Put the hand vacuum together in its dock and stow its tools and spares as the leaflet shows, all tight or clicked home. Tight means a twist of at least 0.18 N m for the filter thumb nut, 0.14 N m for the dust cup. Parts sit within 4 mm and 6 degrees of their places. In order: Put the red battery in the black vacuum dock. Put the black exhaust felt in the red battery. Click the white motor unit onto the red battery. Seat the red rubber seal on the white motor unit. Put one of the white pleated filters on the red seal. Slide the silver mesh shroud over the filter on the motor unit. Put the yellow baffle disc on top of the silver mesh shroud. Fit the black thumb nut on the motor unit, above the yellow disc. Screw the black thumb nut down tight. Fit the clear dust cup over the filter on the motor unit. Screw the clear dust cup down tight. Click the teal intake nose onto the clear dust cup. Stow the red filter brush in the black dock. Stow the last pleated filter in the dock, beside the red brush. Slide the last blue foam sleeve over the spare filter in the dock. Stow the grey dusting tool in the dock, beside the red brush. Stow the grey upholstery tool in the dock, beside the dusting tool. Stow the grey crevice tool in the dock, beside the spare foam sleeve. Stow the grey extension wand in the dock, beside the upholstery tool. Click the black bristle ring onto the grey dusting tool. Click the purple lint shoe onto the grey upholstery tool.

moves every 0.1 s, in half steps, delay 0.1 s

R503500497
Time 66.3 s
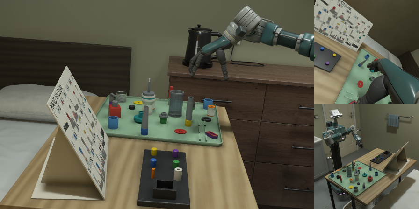C517 R550578618500600500401500515096t515488623i521606624m504606625r487607622l472604602e598546693

hold
Ri501500500r500489501l500498501
Ri502500500m501500500r500458494l502476507
Ri502500500m502500500r502437467l506446496
Rm502500500r503450448l507439468
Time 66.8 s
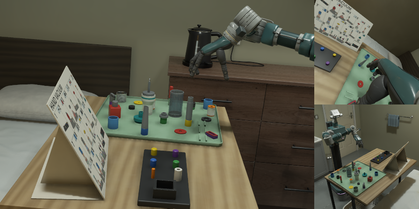C517 R550578618500600500401500515096t515488623i523605624m505606625r488562613l474576609e598546693

Rl505462455
Rl501489465
Rl500500486
Rr500501495l501500495
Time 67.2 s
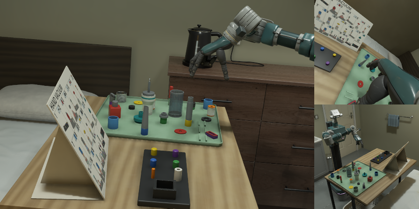C517 R550578618500600500401500515096t515488623i523606624m506606625r490540571l478538564e598546693

Rl501501497 B503501505
Rl500501497 B511504517
Rr500500499l500501499 B522509535
B532515551
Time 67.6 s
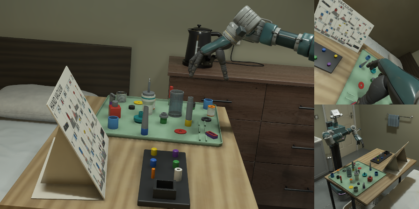C517 R548578614500600500401500513096t515488623i523606624m506606625r490541566l479539560e596546691

R494502494 B540519564
B545522572
B547522576
B545522573
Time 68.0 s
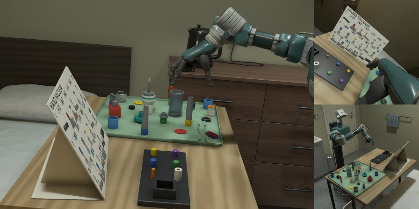C517 R529579580500600500400500492096t515488623i523606624m506606625r490540566l479539560e559546664

B540519566
B533516554
B523511539
B512506520
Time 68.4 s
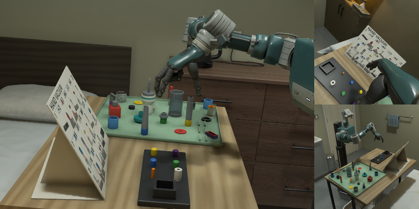C517 R521578552500600500403500477096t515488623i523606624m506606625r490540566l479539560e537546640

hold
hold
hold
hold
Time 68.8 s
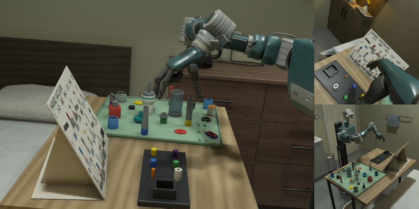C517 R522578551500600500403500476096t515488623i523606624m506606625r490540566l479539560e536546639

hold
hold
hold
hold
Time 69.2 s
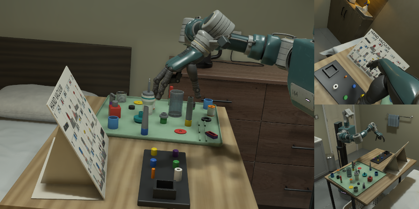C517 R521578551500600500403500476096t515488623i523606624m506606625r490540566l479539560e536546638

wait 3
R504502496499500499500
R510504493496500496500
R515508487491500489500e500504506
R521512481487498485500e500506508
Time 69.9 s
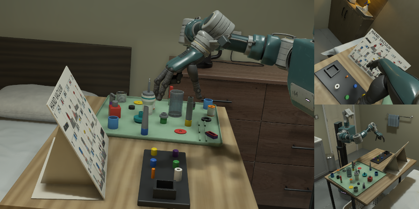C517 R523579549504600497403503476096t515488623i523606624m506606625r490540566l479539560e536547638

R528516477481498479500e500510511
R536518471476500473500e500514514
R545516466470502465500e502512516
R552514461467504457500e502514516
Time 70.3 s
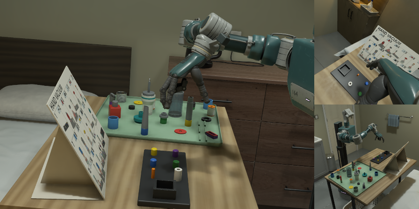C517 R530583543522596482405516474096t515488623i523606624m506606625r490540566l479539560e536549641

R557506458464506451500e500522517
R562498454460510444500e502520521
R565486454457514438500e503520523
R562472454454520430500e505522527
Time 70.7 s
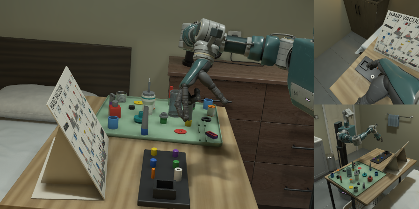C517 R543582534552574456414544472096t515488623i523606624m506606625r490540566l479539560e536552644

R556454457452524423500e503528525
R543442458451528416500e503530528
R528428463452532409500e506528531
R505420472454538402500e507530530
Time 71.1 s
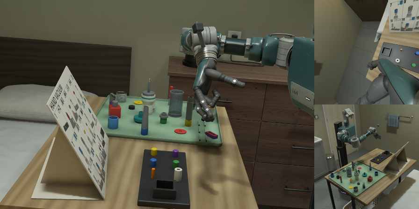C517 R552569525568519429443575466096t515488623i523606624m506606625r490540566l479539560e537557649

R480410480453542396500e509530528
R452410492453544390500e510532530
R425416505455548383500e513532535
R398432521458550377500e515534537
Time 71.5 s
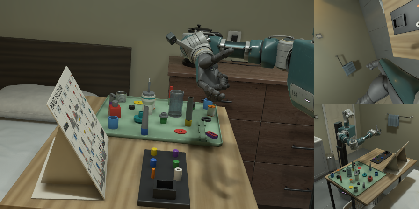C517 R545551522540461417487587453096t515488623i523606624m506606625r490540566l479539560e539560654

R379450538457550372500e516530538
R363476557457552366500
R357504572457554363500
R360536587456554362500e520528539
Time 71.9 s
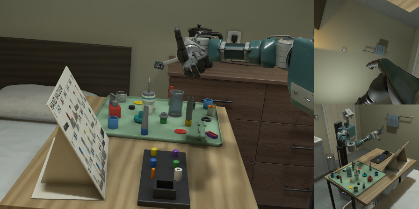C517 R512542533451440436538552423096t515488623i523606624m506606625r490540566l479539560e543567663

R372568596456554365500
R391594606456556368500
R415618610459558373500e523518539
R443628610460560380500e522512535
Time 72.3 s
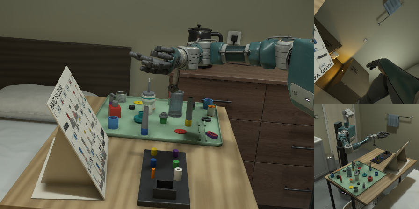C517 R487562555403499476524493403096t515488623i523606624m506606625r490540566l479539560e547570670

R470630605465558390500e522506535
R491622598468556399500e520498534
R507608590471554407500e517486531
R516586578472552417500e514478528
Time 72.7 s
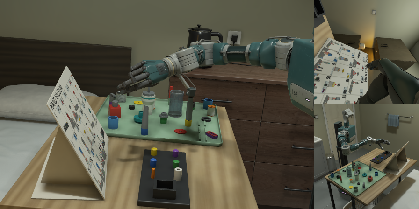C517 R484589577423563504472471409096t515488623i523606624m506606625r490540566l479539560e551570676

R522568569471550427500e514476525
R525554561474548435500e514476525
R526542553477546444500e512472520
R526532545480542449500e512476520
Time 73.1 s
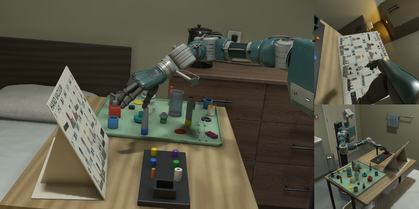C517 R490602590462592509432478430096t515488623i523606624m506606625r490540566l479539560e553565681

R526526539481538456500e512478517
R524520535484534462500e513484518
R523514528488530469500e509486511
R519510521490524476500e509490511
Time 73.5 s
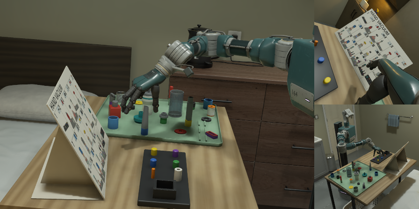C517 R496607597490599503413493451096t515488623i523606624m506606625r490540566l479539560e556562684

R516508515493518482500
R511504511496514487500
R507500504499508493500
hold
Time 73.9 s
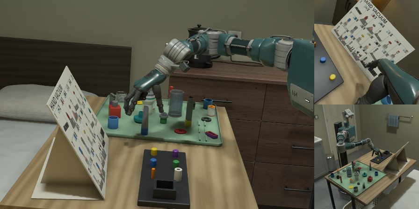C517 R498608600499600500408500460096t515488623i523606624m506606625r490540566l479539560e556561685

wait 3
R503500500
R500496506t500504501i500493501m500496500
R492488526500502500500t500509501i500487501m500491500
R479480550t500511501i500486501m500488500
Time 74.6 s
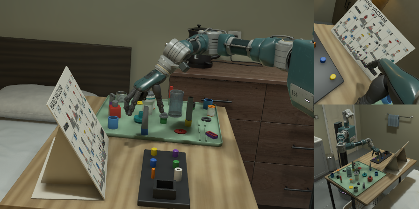C517 R498608600500600500408500460096t515489623i523603625m506605625r490540566l479539560e557561685

R470480577500504500500t500512500i501496500m500488500
R463486592500506500500t500505500i501496500m500495500
R460490598500506500500t500504500i500498500m500496500e537492533
R459494599500506500500t500505500i500497500r500500499l500500499e534488531
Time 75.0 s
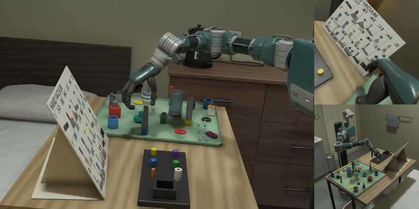C517 R491605616500600500407500463074t515502624i524591626m506592625r490540566l479539560e564560693

R459494599501506501500t500501500i500501500m500499500r500499500e533492526
R459500599501506501500t499500500i500500499m500499500r500499500
R460500598500506500500t500499500i500499500r500500501
R462504599500506500500i500499500r500501500l500500501
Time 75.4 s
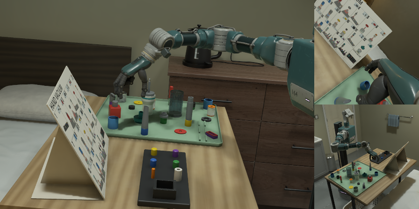C517 R482604636500600500406500467071t515504624i524590625m506590625r490540566l479539559e570559697

R460506598500506500500
R460510598501506501500
R460516598501506501500
R463524595501506501500
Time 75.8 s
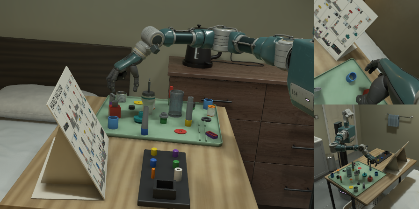C517 R474606656500600500405500470070t515504624i524589625m506590625r490541566l479539560e572560699

R464532588500506500500
R471540572500506500500e487508490
R481542548501504501500e489506492
R492536526
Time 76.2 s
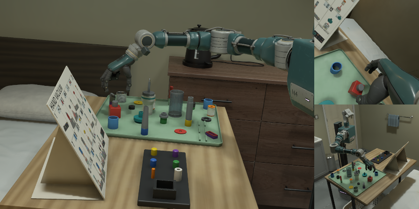C517 R466614672501600499403501474070t515504624i524589625m506590625r490541566l479539560e570562697

R499520507
hold
hold
hold
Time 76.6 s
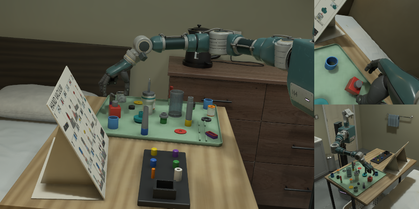C517 R465617675500600500403500474070t515504624i524589625m506590625r490541566l479539560e569562697

hold
R504498499
R506496497
hold
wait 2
